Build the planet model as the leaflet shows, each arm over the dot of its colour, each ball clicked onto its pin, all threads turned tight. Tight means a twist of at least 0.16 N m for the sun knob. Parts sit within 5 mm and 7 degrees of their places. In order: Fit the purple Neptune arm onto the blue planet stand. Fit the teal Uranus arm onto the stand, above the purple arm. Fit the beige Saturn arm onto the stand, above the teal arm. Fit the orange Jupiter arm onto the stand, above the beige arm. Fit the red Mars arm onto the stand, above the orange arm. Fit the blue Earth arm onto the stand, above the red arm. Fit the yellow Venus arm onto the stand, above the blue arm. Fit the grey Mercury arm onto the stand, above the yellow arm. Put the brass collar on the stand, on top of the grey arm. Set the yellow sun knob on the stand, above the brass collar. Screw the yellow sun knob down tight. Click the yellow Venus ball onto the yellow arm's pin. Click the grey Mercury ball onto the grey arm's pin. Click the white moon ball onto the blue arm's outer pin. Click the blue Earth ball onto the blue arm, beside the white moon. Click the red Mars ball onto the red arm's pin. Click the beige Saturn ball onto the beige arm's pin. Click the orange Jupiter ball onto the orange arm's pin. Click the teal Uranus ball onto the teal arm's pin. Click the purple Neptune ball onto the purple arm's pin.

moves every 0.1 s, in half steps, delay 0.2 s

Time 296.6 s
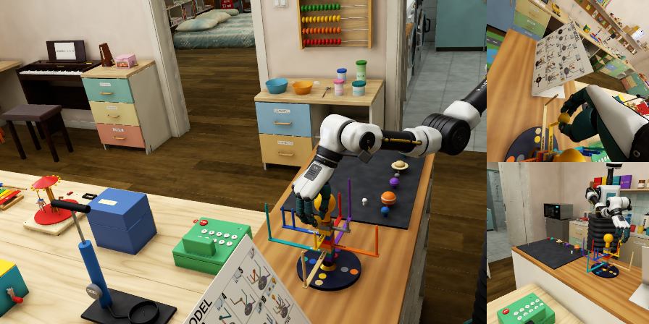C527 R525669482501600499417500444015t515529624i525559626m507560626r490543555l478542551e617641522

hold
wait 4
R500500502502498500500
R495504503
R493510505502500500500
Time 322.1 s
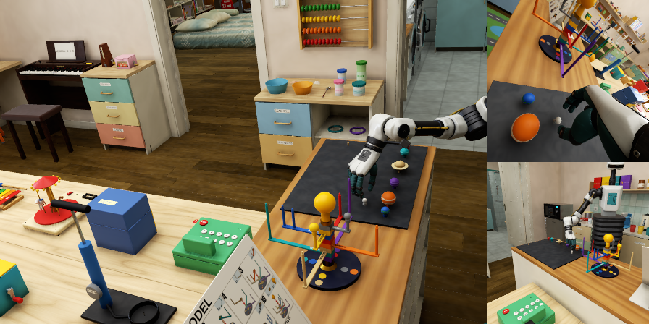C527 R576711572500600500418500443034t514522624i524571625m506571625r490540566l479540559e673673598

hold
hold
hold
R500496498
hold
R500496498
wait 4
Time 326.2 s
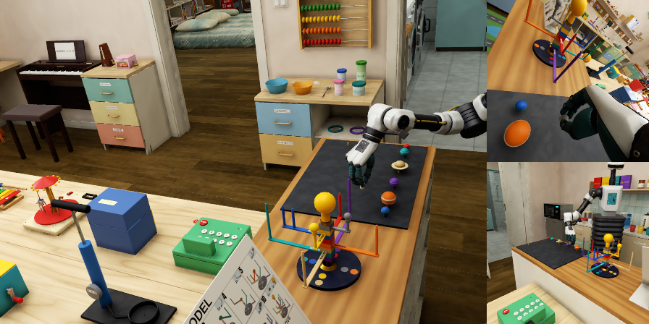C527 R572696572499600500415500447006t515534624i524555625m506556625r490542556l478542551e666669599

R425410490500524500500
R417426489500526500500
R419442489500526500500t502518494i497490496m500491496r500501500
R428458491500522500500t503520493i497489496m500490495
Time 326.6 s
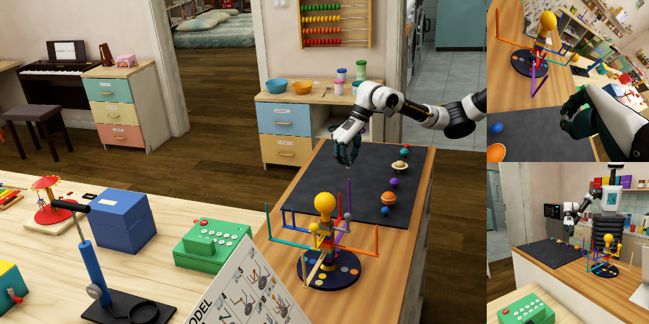C527 R561679571500600500410500457006t515534624i524555625m506556625r489542556l478542551e652666591

R444472494502518500500t503522491i497488495m499489494
R462484497502512502500
R478490496502508502500m499490495
R490492498t502518494i497490496m500491496
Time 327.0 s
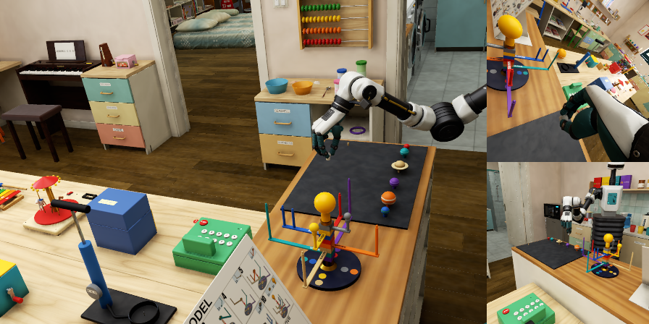C527 R545670569501600499404501472005t515534624i524554625m507555625r490543556l478542551e638659577

Rt502514496i498492497m500493497
Rt502515495
hold
hold
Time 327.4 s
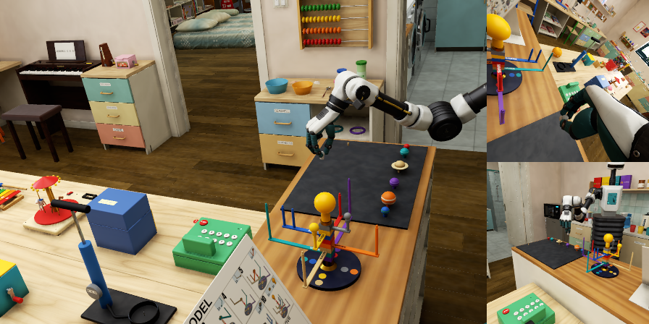C527 R542669569500600500403500475006t515534624i523554625m506555625r490543556l478542551e636657574

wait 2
R504498499
hold
R504496501
hold
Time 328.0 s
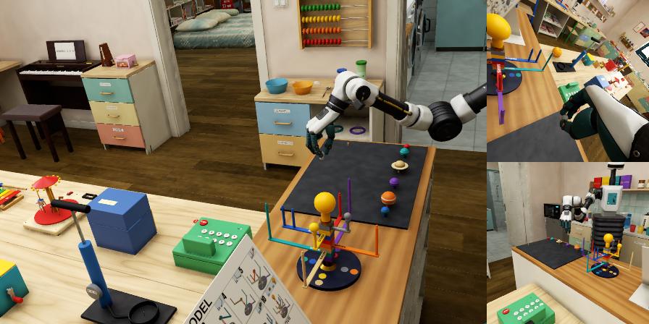C527 R542669569500600500403500475005t515534624i524554625m506555625r490543556l478542551e636657574

R504496499
hold
B502501502
B509504508
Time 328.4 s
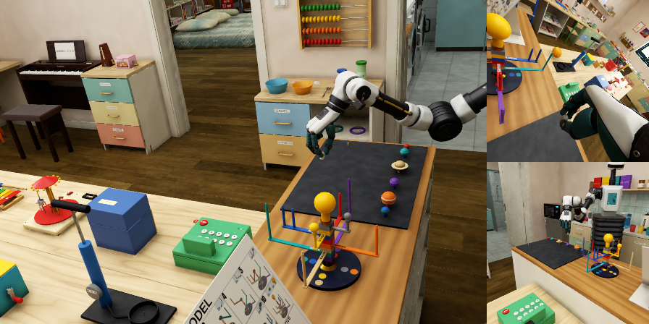C527 R542669569500600500403500475005t515534624i524554625m506555625r490543556l478542551e636657574

B519508516
B528512523
B535515529
B539517532
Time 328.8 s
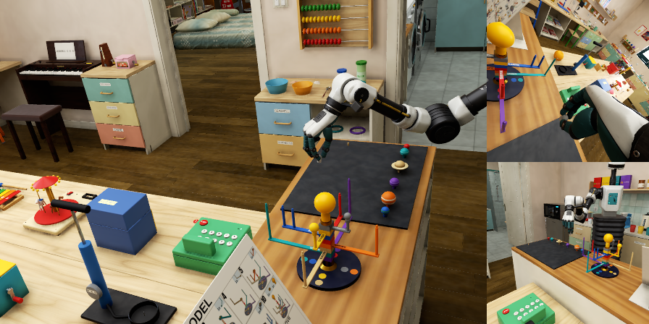C527 R537669561499600499404499472005t515534624i524554625m506555625r490543556l478542551e631657569

B539517532
B536516530
B529513526
B521509519
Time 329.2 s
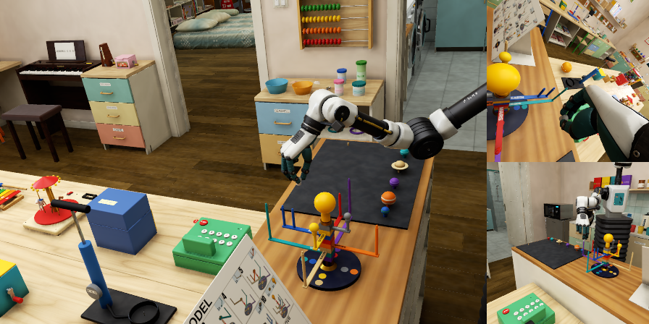C527 R516670528500600500407500462005t515534624i524554625m506555625r490543556l478542551e609657546

B512505511
hold
Rt501515495i497491496
hold
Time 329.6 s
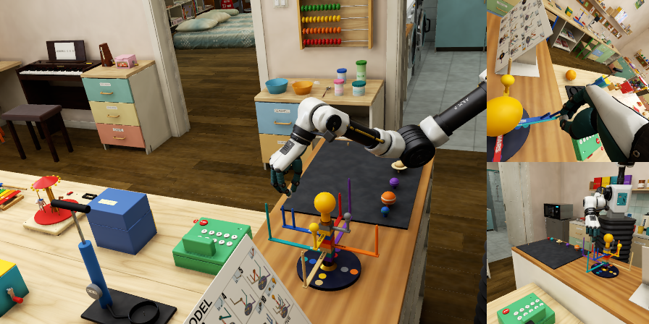C527 R512669519500600500409500459005t515534624i524554625m506555625r490543556l478542551e603657538

hold
hold
hold
hold
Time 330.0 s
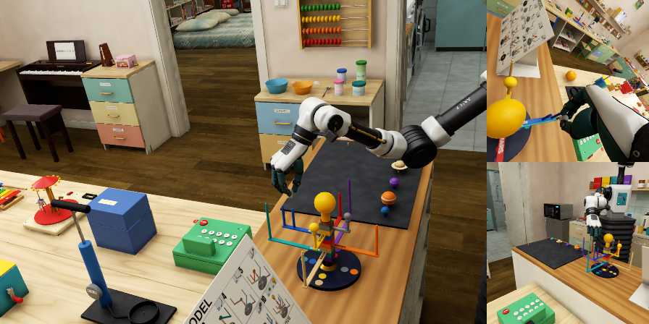C527 R512669518500600500409500459006t514534624i523554625m506555625r490543556l478542551e603657537

hold
hold
hold
R491492494500506500500
R481486492500514500500
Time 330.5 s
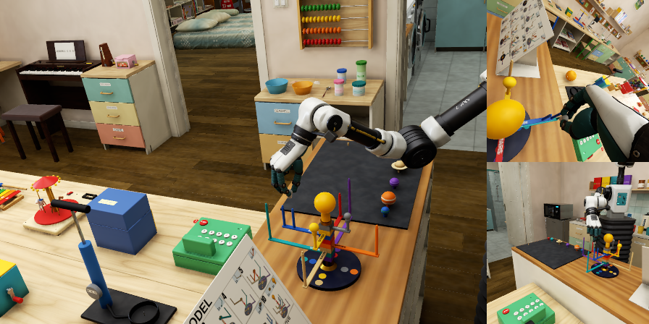C527 R512669518500600500409500459006t514534624i523554625m506555625r490543556l478542551e603657537

R472486489500522500500
R470496486502524500500
R476508489502518500500
R487516494502510500500t502516494
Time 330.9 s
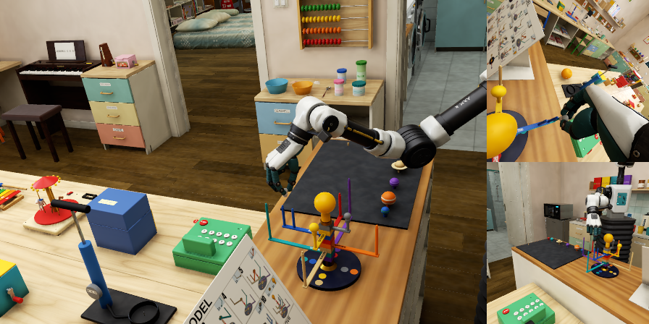C527 R508667517500600500404500471006t514534624i523554625m506555625r490543556l478542551e601654531

R496514497t501515495
hold
Rm500494497
hold
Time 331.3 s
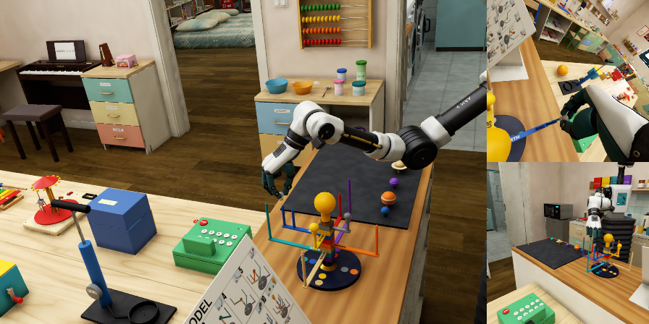C527 R506669516500600500403500475006t514534624i523554625m506555625r490543556l478542551e601654530

hold
hold
hold
R497502495
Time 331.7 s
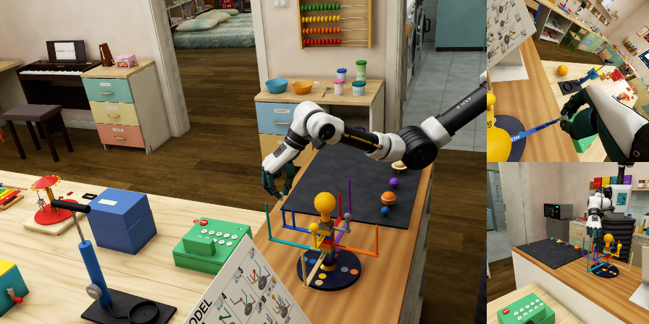C527 R506669516500600500403500475006t514534624i523554625m506555625r490543556l478542551e601654529

R495502493
hold
hold
R498500498
hold
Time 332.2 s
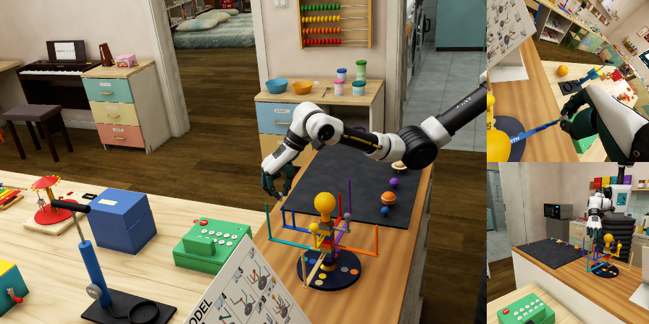C527 R505669516500600500403500475006t514534624i523554625m506555625r490543556l478542551e601654529

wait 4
R499500496500500498500
R499502496501500496500
R499502496501500494500
R498502498499500494500
R498504498499500494500
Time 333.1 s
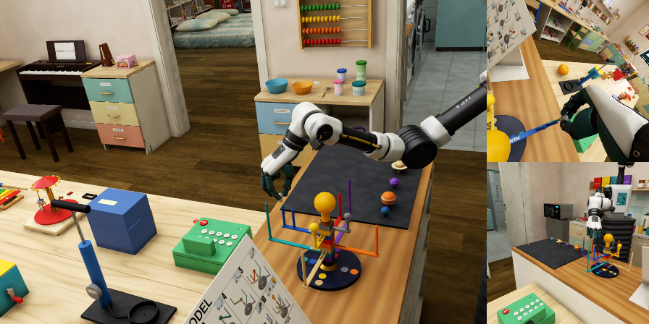C527 R505670516502600501403502475006t514534624i523554625m506555625r490543556l478542551e600653529

R500504498501500492500
R501504496501500492500
R499504496501500492500
R498508498501500492500
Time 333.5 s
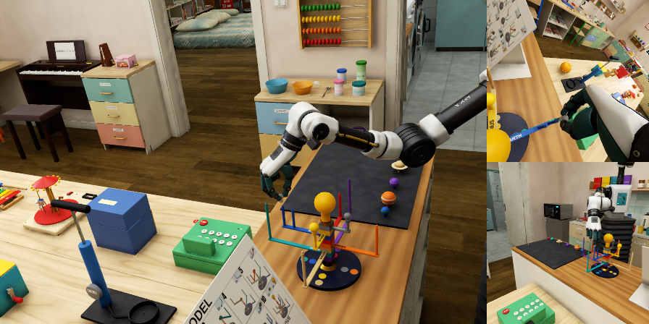C527 R506671516507600500403507475006t514534624i523554625m506555625r490543556l478542551e599651528

R498510498501500492500
R498514498
R498518498
R500518498
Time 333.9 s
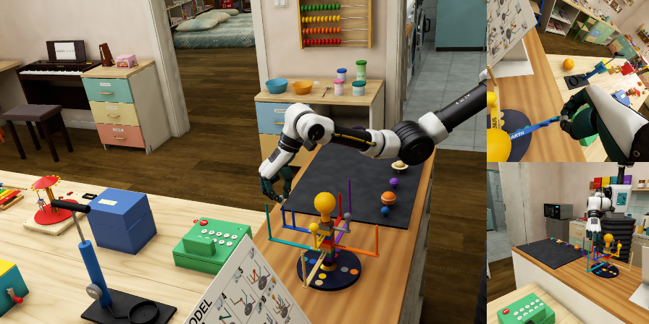C527 R506673516512599501404512475006t514534624i523554625m506555625r490543556l478542551e597648527

R500512498
R499506496t503515495i499491497
hold
hold
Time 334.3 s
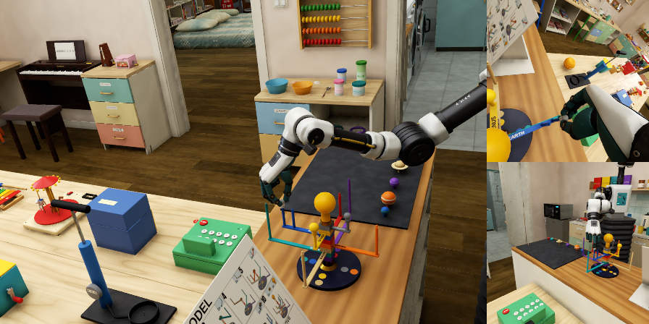C527 R506675516512599501404512475006t514534624i523554625m506555625r490543556l478542551e598649527

hold
R498506498499500496500
R496514499499500494500
R494518501497500493500
R496522499497500493500t502516494m500493496
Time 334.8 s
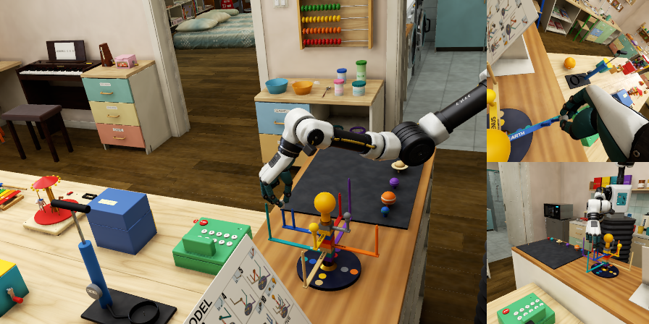C527 R505676516514599500404513475005t515534624i524554625m506555625r490543556l478542551e597648527

R498526498t503519493i497491495m499492496
R498530498499500496500t503522492i497490495m499492496
R498532498499500494500t503523491i497490495
R498532500m500492497
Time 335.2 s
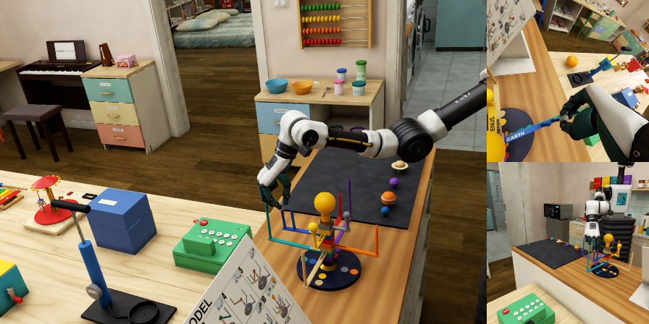C527 R505678517516599499404515475005t514533624i524553625m506555624r490543556l478542551e596646527

R500532498i498490496
R500530498t503524491i498491497m500492497
hold
R502526498
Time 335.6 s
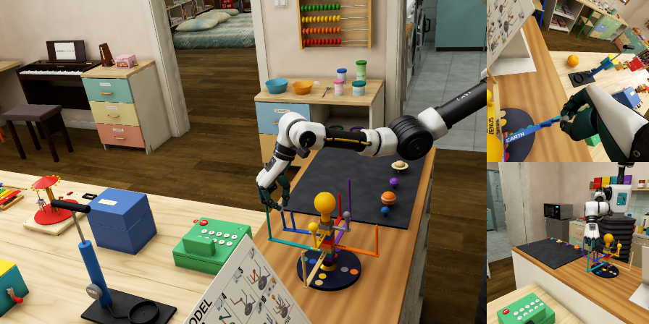C527 R504679517517598498405516475005t514533624i523552624m506554623r490543556l478542551e595645527

R505510497502500500500
R509494496504500503500
R509486494505500507500
R510482492506500509500
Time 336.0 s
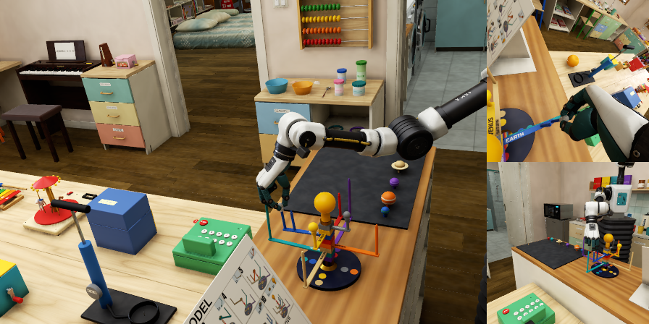C527 R504679517517599498405516475005t514533624i523553624m506554624r490543556l478542551e595645527

R507484493m500491495
R505490495
Rt502516495i499493497m500493496
hold
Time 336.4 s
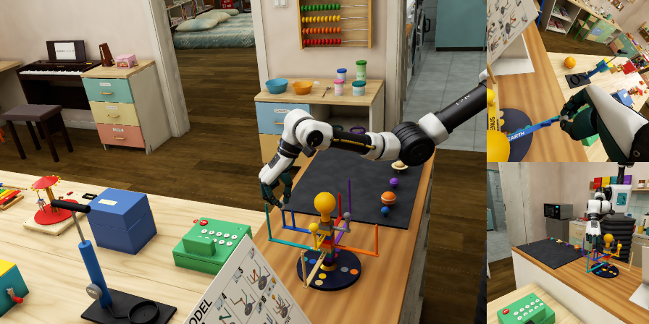C527 R506676516512599501404512475005t514534624i523554625m506555624r490543556l478542551e598650527

hold
R498498498t501508498i499496499m500496499
Rt500500499i499500500m500499500
R500496498t500498500i500502500m500502500
R501496496t500496500i500504500m500504500
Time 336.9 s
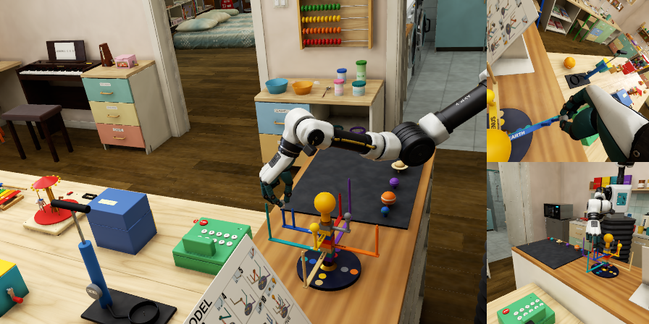C527 R506675516512599501404512475007t515533624i524554625m507555625r490543556l478542551e598649527

R501496496t500491500i501513500m500513500r500499502l500499501
R499496496t500484500i500522500m500521500r500500504l501497503
R499486496t500489500i499517500m500516500r500499505l501498505
R501474496i499509500r500499503
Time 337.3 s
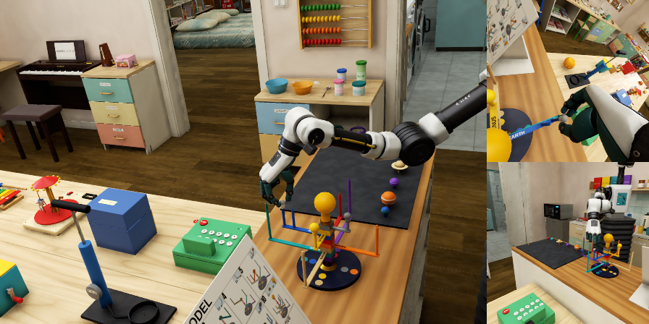C527 R506675516512599501404512475022t515526624i524563625m507564625r490542557l478541551e598649527

R502454498r500497504l500500502
R506442499500502500500r500498503l500500503
R524446504500508502500r500498503
R545464510502516502500r500500502l500500503
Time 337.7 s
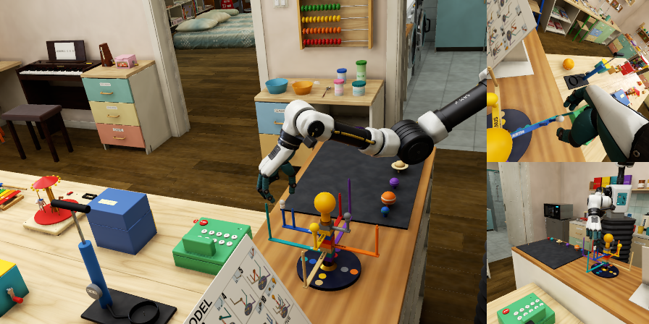C527 R506668516512599501404512475044t515517624i523576625m507576625r490540562l478539556e597648527

R567492520501524504500r500500502
R579510523499528504500l501500501
R575522522500526502500l501500501
R562524517502522502500
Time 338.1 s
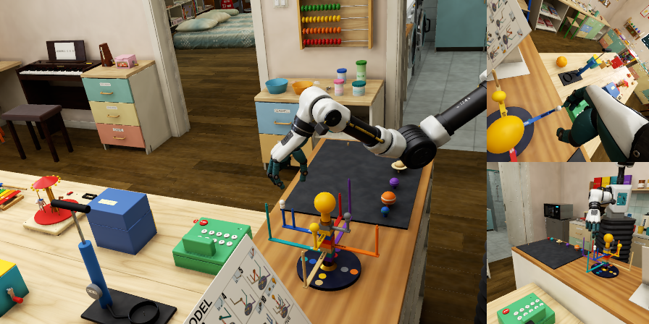C527 R516663519509600500401509488044t515517624i523576625m507576625r490540565l478539559e600653530

R543522510502516500500
R526514503500510500500
R510506500
hold
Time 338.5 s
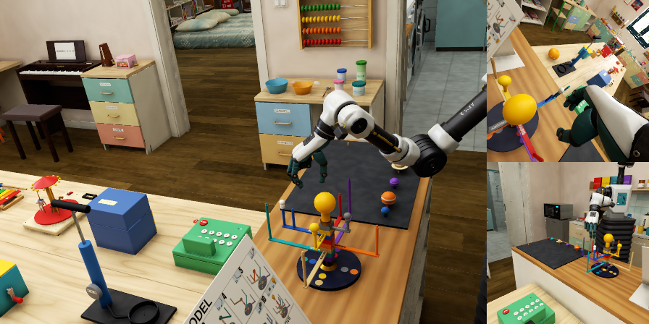C527 R528667523507600499400507502044t515517624i523576625m507576625r490540566l479539560e610665536

hold
hold
hold
B498498500
B492492500
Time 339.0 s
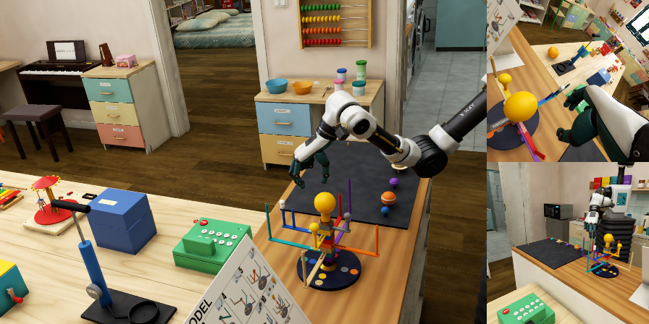C527 R529667523507600499400507503044t515517624i523576625m507576625r490540566l479539560e611666536

B485486501
B479481501
B477479501
B481481501
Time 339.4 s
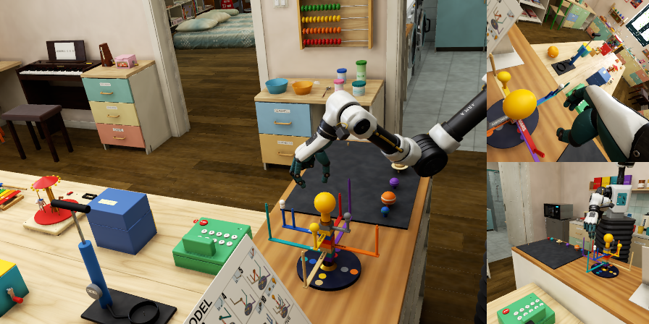C527 R530668526507600499400507503044t515517624i523576625m507576625r490540566l479539560e614665545

B488488501
hold
hold
hold
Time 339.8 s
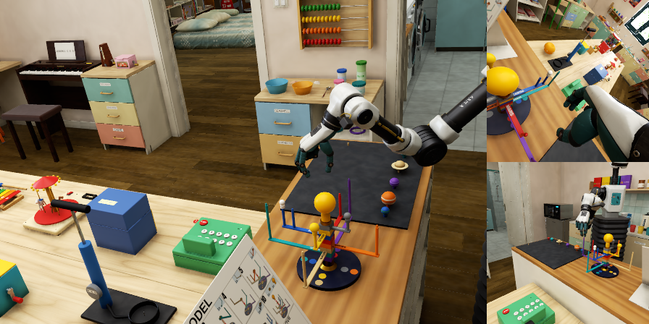C527 R534667539507600498400507503044t515517624i523576625m507576625r490540566l479539560e616665552

hold
hold
hold
hold
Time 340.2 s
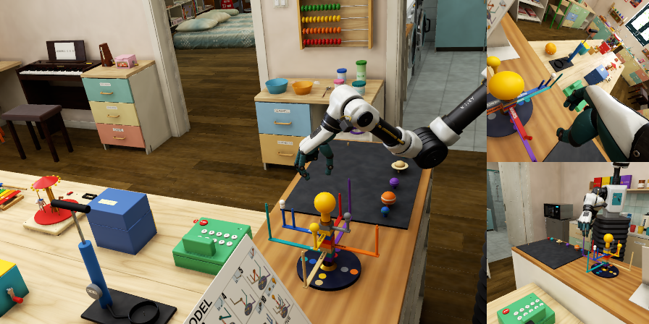C527 R533668535507600499400507502044t515517624i523576625m507576625r490540566l479539560e616665552

hold
hold
hold
hold
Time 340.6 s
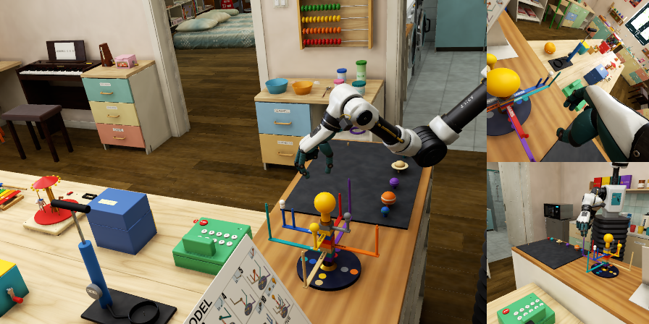C527 R534667536507600499400507502044t515517624i523576625m507576625r490540566l479539560e616665552

R508486503
R517478505500504500500
R543476512500510502500
R568486519502514502500
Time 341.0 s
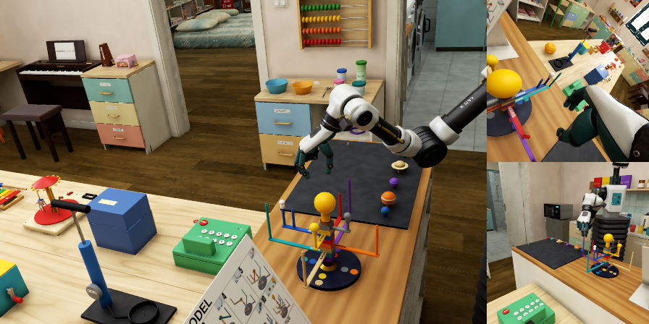C527 R534666536507600499400507503044t515517624i523576625m507576625r490540566l479539560e616665552

R595502528501520504500
R610520534501524504500
R614538535502524502500
R612550535502524502500
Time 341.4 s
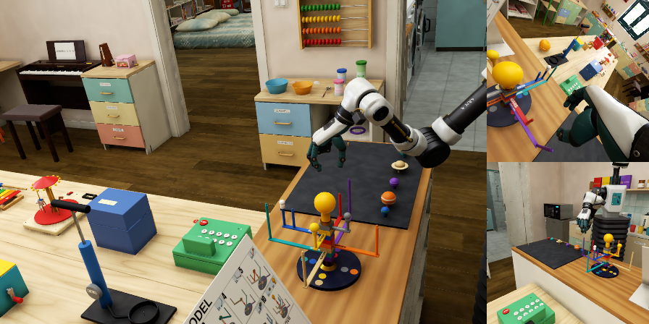C527 R546665540505600499401505512044t515517624i523576625m507576625r490540566l479539560e622670558

R606562532502524502500
R599572528502522502500
R591586525502520500500
R579594523502518500500
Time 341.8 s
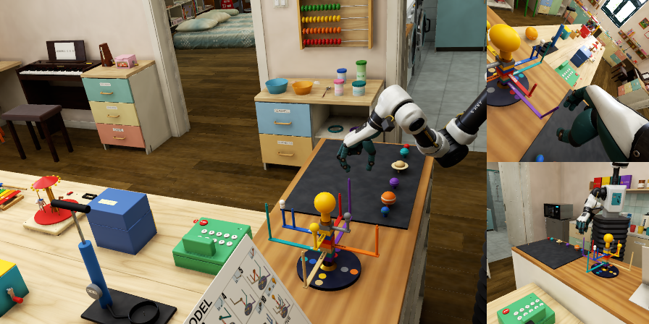C527 R570676548501600499405502530044t515517624i523576625m507576625r490540566l479539560e648681572

R562598517502514500500
R545596510502510502500
R528584505
R516568503500504500500
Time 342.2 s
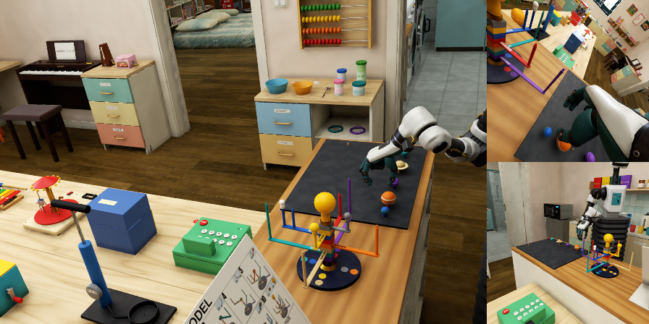C527 R584693552501600500408501540044t515517624i523576625m507576625r490540566l479539560e668684574

R506546499
R500528498
R500512498
hold
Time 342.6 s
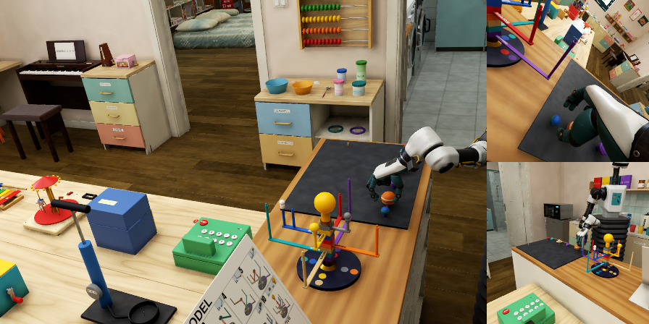C527 R588708553500600500410500543044t515517624i523576625m507576625r490540566l479539560e680684573

R501498496
hold
hold
hold
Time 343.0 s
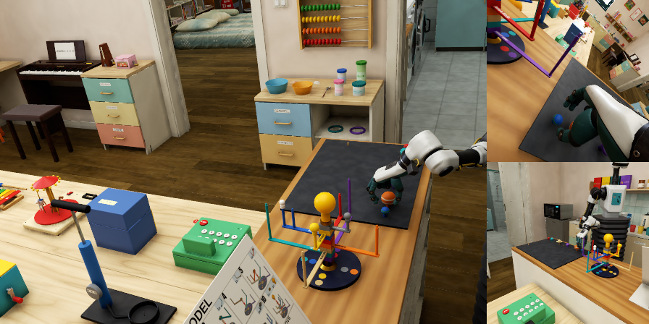C527 R588710553500600500410500543044t515517624i523576625m507576625r490540566l479539560e681684572

hold
R500496500
hold
hold
hold
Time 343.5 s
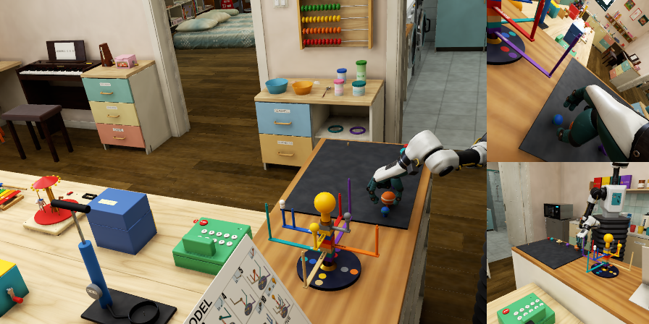C527 R588710553500600500410500543044t515517624i523576625m507576625r490540566l479539560e681684573

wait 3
R498508498t500505500i500495500m500496500
R498520498
R499528496i500495500m500496500
R499530496t500504500i500495500m500496500
R499524496t500504500i500495500m500496500
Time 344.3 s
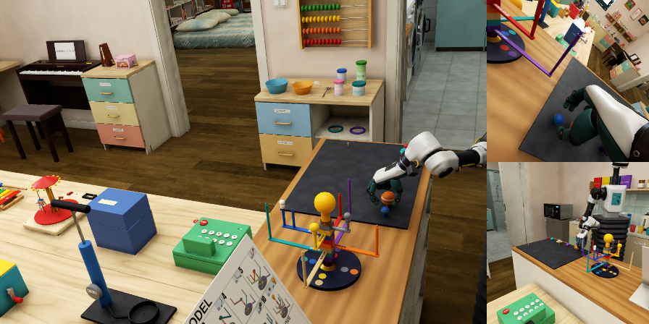C527 R588712553500600500410500543036t515521624i523572625m507573625r490540566l479539560e682684572

R498516498i500495500m500496500
R498508498t500504500i500495500m500496500
Rt500504500i500495500m500496500
R500500498t500504500i500495500m500496500
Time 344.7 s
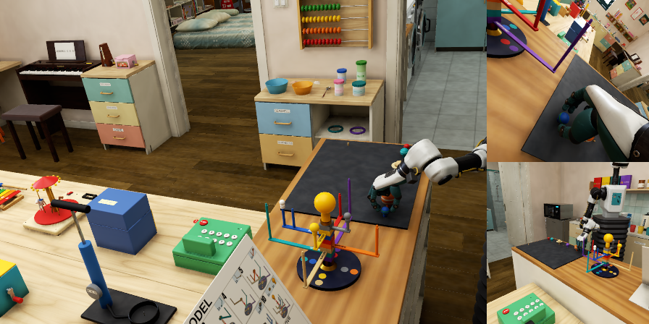C527 R587717553500600500410500543027t515525624i523566626m506568625r490540566l479539560e683684571

Rt500504500i500494500m500496500
Rt500499500i500499500m500496501
Rm500496500
Rt501507498i499495498m500499499
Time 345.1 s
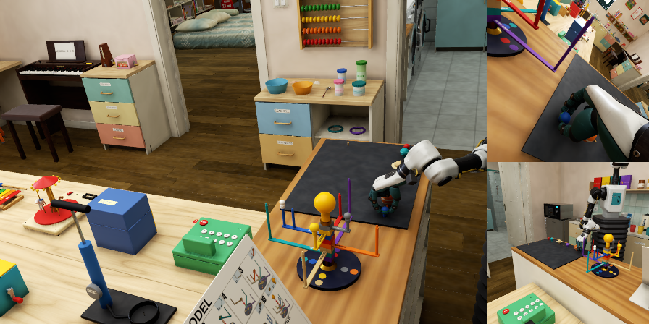C527 R587718553500600500410500543020t515527625i524561626m506564625r490540566l479539560e683684571

Rt502518495i499490497m499496497r500501498l500500498
Rt502523493i498488496m499493496r500500497
Rt502520494l501500497
Rm500492496r500500497
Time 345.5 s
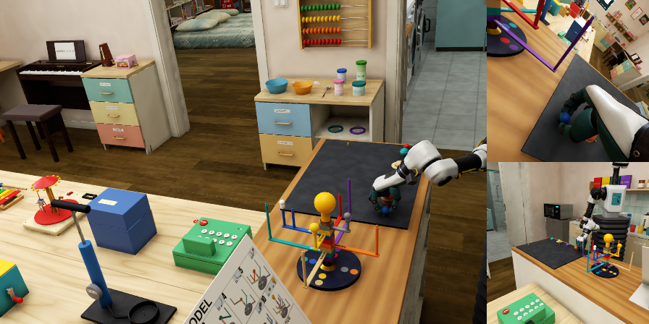C527 R587718553500600500410500543018t515528624i524561625m506563625r490540566l479539559e683684571

Ri498488496r500500497l501501497
Rm500492497
Rr500500497l500500498
R500494498t503520494l500500498
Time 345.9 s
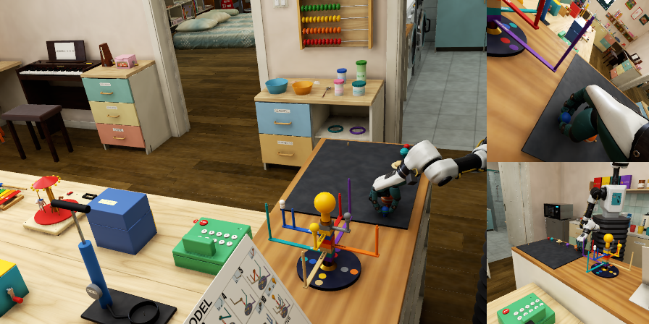C527 R587718553500600500410500543017t514529624i524560625m506562624r490540562l479539556e683684571

R500484498
R500470498502498500500r500501498l500501498
R497444495
R493418493500496500500
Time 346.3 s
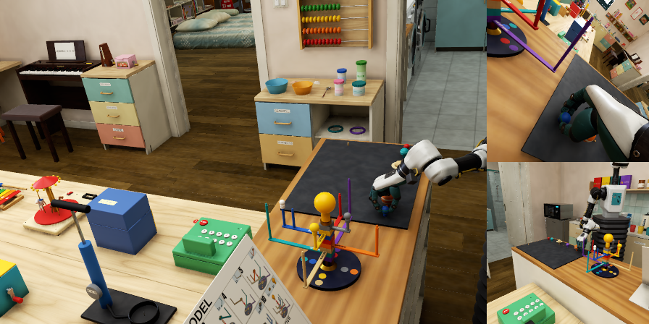C527 R587717553500600500410500543017t514529624i524560626m506562625r490540559l479540553e683684571

R480396486500490500500r500501499l500501499
R469386480500484500500
R452384471500476500500t504522493i498487496m500490496r500501499l500501499
R441390465500468498500r499501499
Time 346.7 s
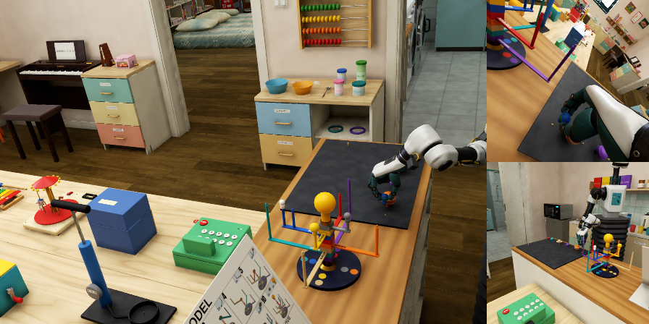C527 R586702552499600500408499540017t514529624i524560626m506562625r490541557l478541552e676684573

R429398456500460498500
R422408451500456500500r500502499
R412420447500452500500
R407426444500450500500t504525491m499489495
